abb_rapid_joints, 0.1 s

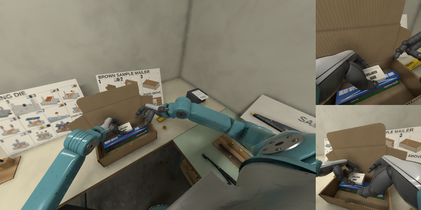R joints 23 50 -28 126 47 -48 71, 470 -134 167, 7 76 -65, 100 -9 0, 38, tips 15 10 125, 16 83 126, 6 43 74. L joints 40 12 -47 102 21 -65 68, 514 -56 112, 0 -62 -79, -100 0 0, 29, tips 15 -16 124, 15 -75 126, 6 -45 63. Torso joints 307. Base. Head -31 42. Camera 140 -43 569, 64 -38 -67, -51 -86 0
T_ROB_R: MoveAbsJ [23.5,49.7,-27.7,126.2,47.0,-48.3,71.1], vmax, fine, tool0;
T_ROB_R: g_MoveTo 37.9;
T_ROB_R: Set_thumb [15.0,10.0,124.5];
T_ROB_R: Set_index [15.5,82.8,125.6];
T_ROB_R: Set_middle [6.5,43.1,73.7];
T_ROB_L: MoveAbsJ [40.1,11.8,-47.1,101.9,21.5,-64.7,67.7], vmax, fine, tool0;
T_ROB_L: g_MoveTo 28.6;
T_ROB_L: Set_thumb [15.5,-16.2,124.5];
T_ROB_L: Set_index [15.3,-75.0,125.5];
T_ROB_L: Set_middle [6.4,-44.7,63.1];
Set_torso [306.9];
Set_base [0.0,0.0,0.0];
Set_head [-30.9,42.0];

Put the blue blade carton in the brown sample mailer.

T_ROB_R: g_MoveTo 38.1;
T_ROB_R: Set_thumb [15.0,9.4,124.5];
T_ROB_R: Set_index [15.5,83.0,125.6];
T_ROB_R: Set_middle [6.5,43.2,73.4];
T_ROB_L: MoveAbsJ [39.5,11.9,-47.2,101.5,21.2,-63.9,67.6], vmax, fine, tool0;
T_ROB_L: g_MoveTo 13.5;
T_ROB_L: Set_thumb [16.5,-35.3,121.4];
T_ROB_L: Set_index [17.1,-56.7,122.1];
T_ROB_L: Set_middle [6.4,-44.2,63.7];
Set_base [0.2,-0.1,0.0];
